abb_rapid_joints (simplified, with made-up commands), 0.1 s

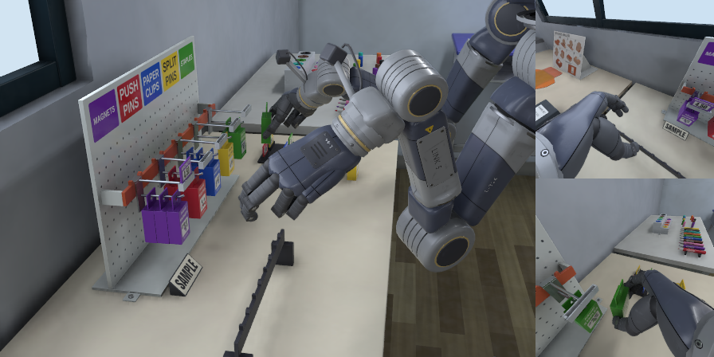R joints 17 34 -46 95 -24 -97 114, 589 -196 933, 62 11 -78, 17 -99 0, 39, tips 15 18 124, 24 72 125, 7 73 125, -10 42 58, -22 41 52. L joints 12 33 29 124 6 -108 25, 452 370 1032, 45 -35 -82, -62 -79 0, 59, tips 15 -10 124, 24 -84 125, 6 -84 126, -10 -40 66, -22 -39 59. Torso joints 569. Base. Camera 283 1089 1388, 22 -89 -40, -97 -22 -3
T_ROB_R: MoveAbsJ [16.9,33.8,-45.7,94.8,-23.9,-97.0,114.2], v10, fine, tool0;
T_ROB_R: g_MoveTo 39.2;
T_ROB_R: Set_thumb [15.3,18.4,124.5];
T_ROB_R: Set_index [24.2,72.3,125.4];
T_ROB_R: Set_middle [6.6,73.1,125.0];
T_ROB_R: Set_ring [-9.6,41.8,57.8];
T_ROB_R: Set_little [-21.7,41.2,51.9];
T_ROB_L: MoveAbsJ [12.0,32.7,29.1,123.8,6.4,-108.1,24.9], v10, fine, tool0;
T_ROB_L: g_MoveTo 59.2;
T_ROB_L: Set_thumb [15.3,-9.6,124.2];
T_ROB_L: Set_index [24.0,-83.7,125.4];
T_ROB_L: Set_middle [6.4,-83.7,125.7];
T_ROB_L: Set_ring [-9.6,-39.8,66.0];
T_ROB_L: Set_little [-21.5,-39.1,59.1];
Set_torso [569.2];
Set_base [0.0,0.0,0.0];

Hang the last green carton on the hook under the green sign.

T_ROB_R: MoveAbsJ [7.0,38.2,-43.9,86.0,-26.2,-103.5,124.8], v400, fine, tool0;
T_ROB_R: g_MoveTo 24.3;
T_ROB_R: Set_thumb [16.1,26.0,123.5];
T_ROB_R: Set_index [23.3,67.7,124.7];
T_ROB_R: Set_middle [6.5,69.8,124.3];
T_ROB_R: Set_ring [-9.7,41.1,58.1];
T_ROB_R: Set_little [-21.4,41.2,51.7];
T_ROB_L: MoveAbsJ [12.0,32.7,29.1,123.8,6.5,-108.2,24.9], v10, fine, tool0;
T_ROB_L: g_MoveTo 58.7;
T_ROB_L: Set_thumb [15.4,-9.3,124.3];
T_ROB_L: Set_index [24.0,-83.1,125.4];
T_ROB_L: Set_middle [6.4,-83.9,125.7];
T_ROB_L: Set_ring [-9.6,-39.9,65.8];
T_ROB_L: Set_little [-21.4,-39.1,59.1];
Set_base [0.0,0.1,0.0];
